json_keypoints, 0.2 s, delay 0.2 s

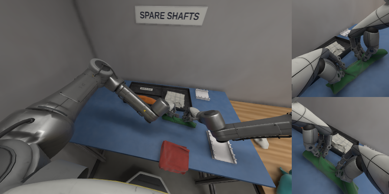R 542 -172 40, 1 20 -98, 99 9 3, 2, tips 16 37 134, 23 52 133, 2 58 138, -12 57 130. L 551 -80 39, -3 -20 -98, -96 29 -3, 0, tips 18 -45 132, 30 -55 134, 7 -58 136, -12 -52 131. Base. Head 12 46. Camera 135 16 634, 68 14 -72, 21 -98 0
{"right": {"points": [540.6, -196.5, 157.1, 531.6, -173.5, 39.2, 553.2, -171.4, 40.0], "thumb": [16.3, 36.7, 134.1], "index": [23.4, 51.6, 133.5], "middle": [1.6, 57.6, 138.1], "ring": [-11.5, 56.8, 129.8]}, "left": {"points": [555.0, -56.4, 156.6, 541.8, -77.3, 38.8, 560.9, -83.0, 39.4], "thumb": [17.8, -44.9, 132.2], "index": [30.4, -55.1, 133.9], "middle": [7.0, -58.2, 136.2], "ring": [-11.5, -52.0, 131.2]}, "base": [0.0, 0.0, 0.000], "head": [0.209, 0.802]}

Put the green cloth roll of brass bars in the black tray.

{"right": {"points": [540.1, -198.7, 154.0, 531.1, -175.4, 36.2, 551.0, -173.7, 36.7], "thumb": [20.3, 72.5, 117.6], "index": [20.4, 36.6, 125.8], "middle": [5.4, 40.7, 129.8], "ring": [-11.6, 55.3, 129.8]}, "left": {"points": [554.8, -56.6, 154.6, 541.1, -77.2, 36.8, 560.3, -83.0, 37.2], "thumb": [21.9, -78.4, 114.1], "index": [20.4, -36.2, 124.4], "middle": [5.5, -41.7, 128.2], "ring": [-11.6, -52.1, 131.3]}, "base": [-0.1, 0.0, 0.000]}
